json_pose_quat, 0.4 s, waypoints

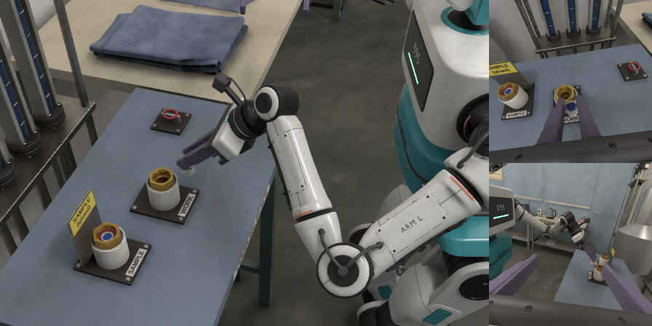R 408 -255 287, 8 98 -20, 100 -8 0, 128. L 578 74 138, 67 -20 -71, -28 -96 0, 23. Camera 427 898 940, 3 -71 -70, -100 -4 -1
{"right": {"position": [0.408, -0.255, 0.287], "rotation": [0.427, -0.569, -0.527, -0.464], "gripper": 0.128}, "left": {"position": [0.578, 0.074, 0.138], "rotation": [0.054, 0.917, -0.130, 0.374], "gripper": 0.023}}

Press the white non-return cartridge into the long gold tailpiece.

{"left": {"position": [0.589, 0.074, 0.138], "rotation": [0.054, 0.916, -0.130, 0.376], "gripper": 0.014}}
